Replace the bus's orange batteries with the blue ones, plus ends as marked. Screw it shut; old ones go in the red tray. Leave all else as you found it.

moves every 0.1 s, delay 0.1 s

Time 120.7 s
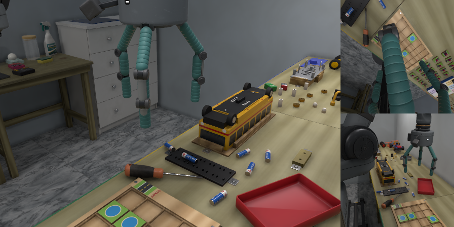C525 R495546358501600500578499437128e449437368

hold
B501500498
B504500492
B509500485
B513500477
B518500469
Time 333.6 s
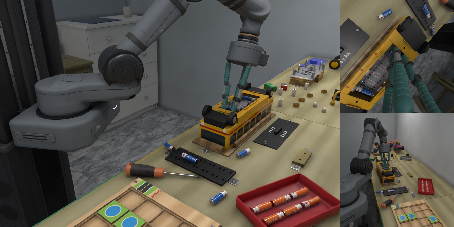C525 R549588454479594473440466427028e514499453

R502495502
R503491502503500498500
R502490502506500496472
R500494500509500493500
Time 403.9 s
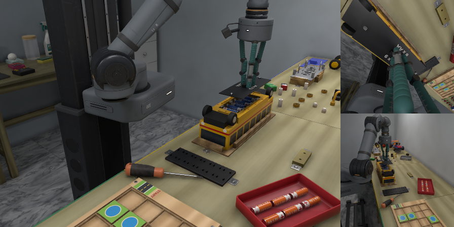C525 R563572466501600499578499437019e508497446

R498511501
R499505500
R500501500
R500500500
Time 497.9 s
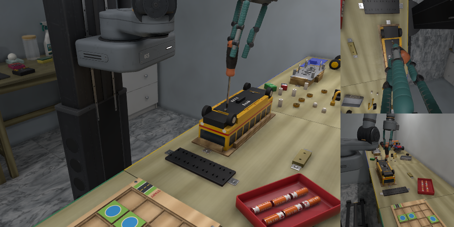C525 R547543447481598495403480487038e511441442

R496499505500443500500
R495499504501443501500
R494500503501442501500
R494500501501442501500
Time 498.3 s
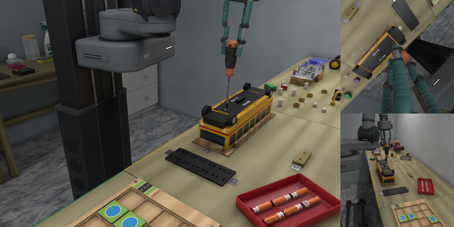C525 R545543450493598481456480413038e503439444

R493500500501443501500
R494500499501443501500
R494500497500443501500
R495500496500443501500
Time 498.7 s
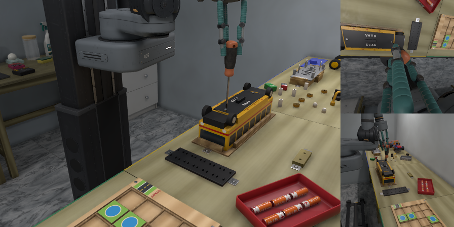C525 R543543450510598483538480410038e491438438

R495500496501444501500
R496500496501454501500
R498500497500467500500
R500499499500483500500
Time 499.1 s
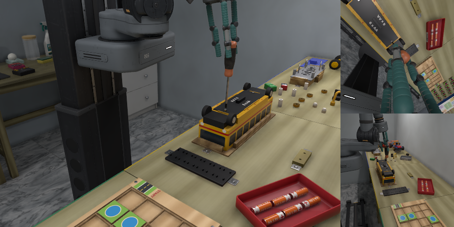C525 R541543448519598494589480458038e482438433

R500499500500494500500
hold
hold
R500500500
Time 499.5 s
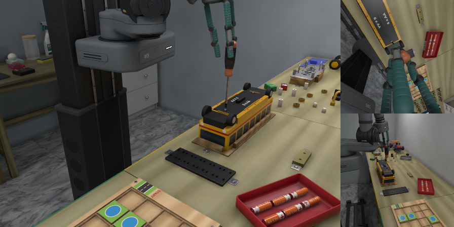C525 R541543448520598496592480467037e481438433

hold
hold
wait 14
R500502500
R500504501
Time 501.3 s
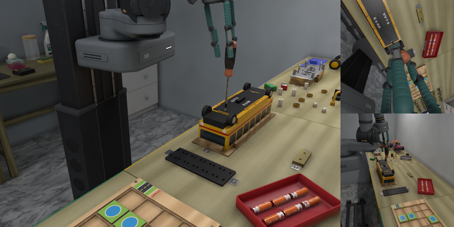C525 R541543448520598496592480467037e481438433

R500505501
R500505501499502500500
R501503501499512500500
R502503502500524500500
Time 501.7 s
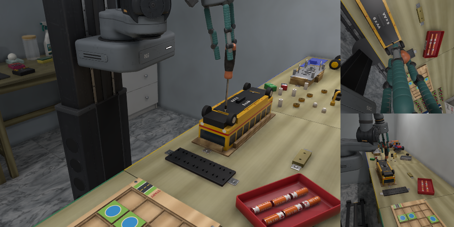C525 R541544448520598494591480464038e483438433

R503503503500540500500
R504503503500552500500
R506503503500558500500
R506503502500559500500e531504515
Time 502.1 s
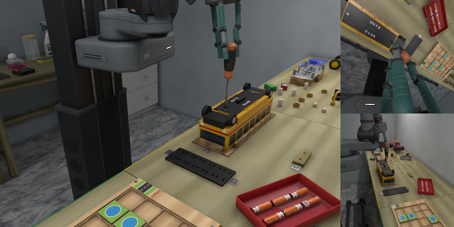C525 R542544450512598484553480418037e490438438

R506503500500560499500
R505503498500559498500
R505503498500559498500
R506503498499559499500
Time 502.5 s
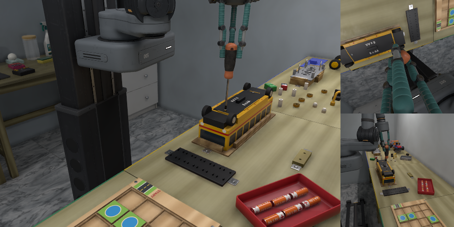C525 R545544450496598481471481406037e503440443

R506503496499559499500
R504503494499559499500
R503503493499559499500
R502503493499559499500
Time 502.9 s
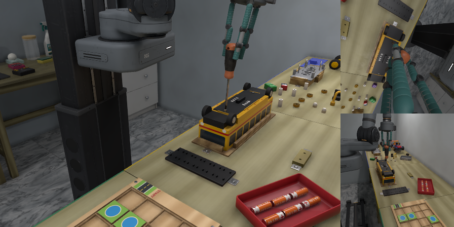C525 R547544448481598493406480471037e512443442

R500503493499560499500
R499503494498559499500
R498503494498559500500
R497503495499559500500
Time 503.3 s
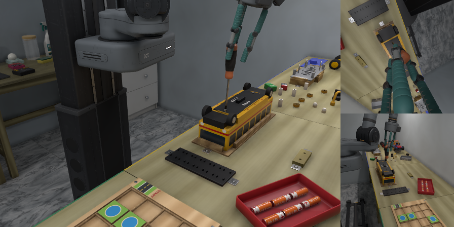C525 R547544446481598508413480544037e511442438

R496503495499559500500e477497487
R495503496499559500500
R495503498499559500500
R495503499499556501500
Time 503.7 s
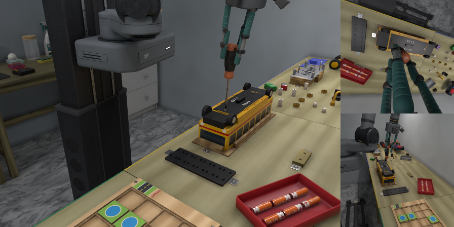C525 R544545444495598520478479595038e502441432

R498503500499540502500
R499503500499523502500
R499503500499515501500
R499503499499513500500
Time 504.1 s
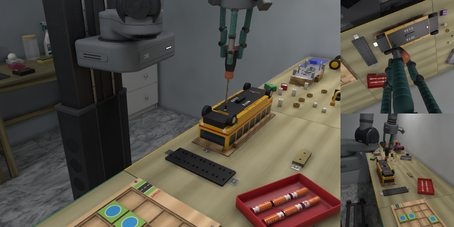C525 R543545444505598520530480593037e492439433

R499501500499509500500e498498509
R500498500499502501500
R501496500499493501500
R502495499500482500500
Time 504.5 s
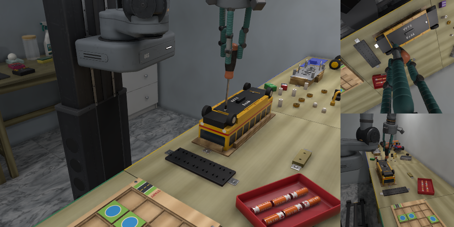C525 R543544444505598519536480591037e491438435

R503496499501469500500
R505498500501455500500
R507500501500445500500
R506500503500442499500
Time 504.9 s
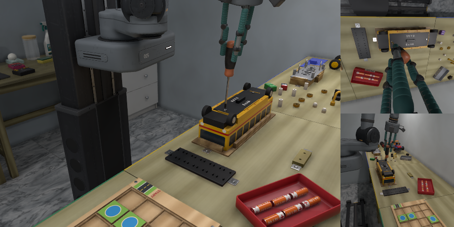C525 R545543444492598519473480594037e501440434

R505500504501443499500
R504500504501442499500
R503500505500442500500
R502500506500442500500
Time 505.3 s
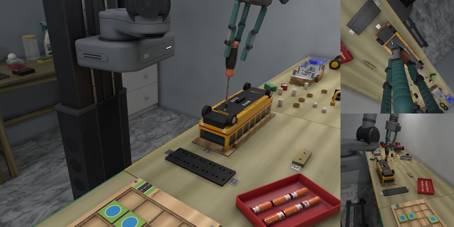C525 R547543446481598506411480541037e510441438

R501500506501442500500
R499500506501442500500
R498500506501443500500
R497500505501443500500
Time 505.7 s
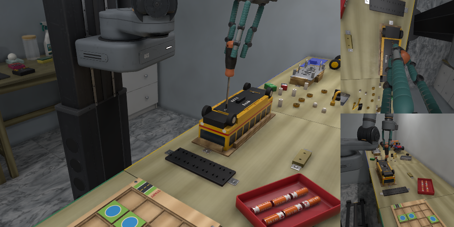C525 R547543448482598492407480469037e511441442

R495500504500443501500
R495499504500442500500
R495499503501442501500
R494500501501443501500
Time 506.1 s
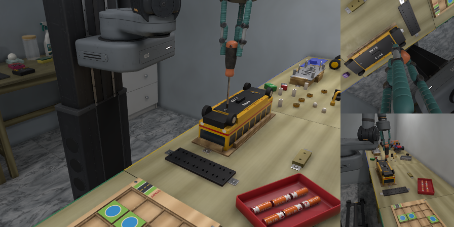C525 R545543450497598480474480406037e502439444

R494500499501443501500
R493500498501443501500
R494500497500443501500
R495500496500442501500
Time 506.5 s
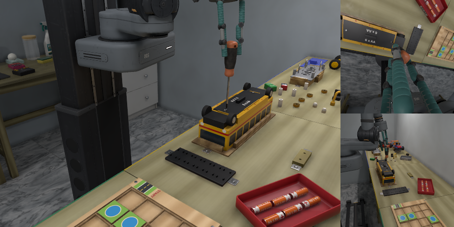C525 R542543449513598484554480418037e490438438

R496500496501448501500
R497500496501460501500
R499500497500473500500
R500499499499487500500
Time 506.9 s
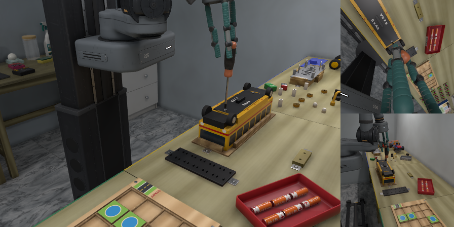C525 R541543448519598495590480461037e483438433

hold
hold
hold
R500500500
hold
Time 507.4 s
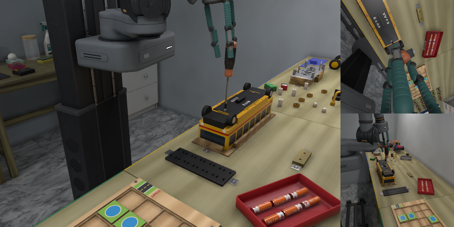C525 R541543448519598495592480467037e482438433

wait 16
R501502501
R501504502
R501505501
R500505501500502499500
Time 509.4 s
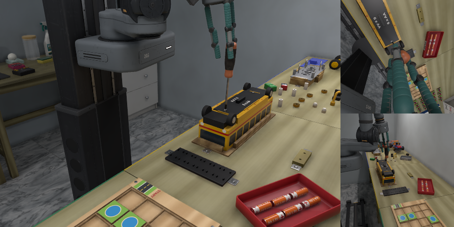C525 R541544448519598495592480467037e483438433

R500504502500512499500
R501503503500524500500
R504503503501540500500
R505503504501552500500
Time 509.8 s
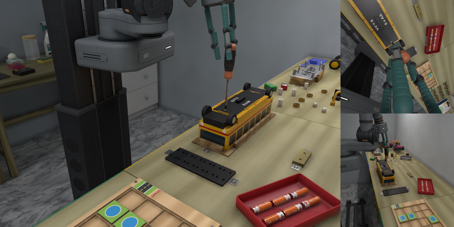C525 R541545449519598491585479452037e485438435

R505503503500558499500
R506503503500559499500e529505514
R506503501501559499500e528507511
R506503498501559498500
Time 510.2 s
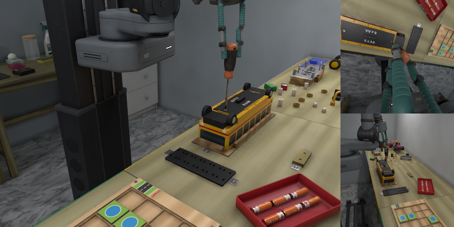C525 R544545451505598479523479405037e498439442

R506503498500559498500
R506503498499558499500
R505503496499559498500
R504503494500559498500
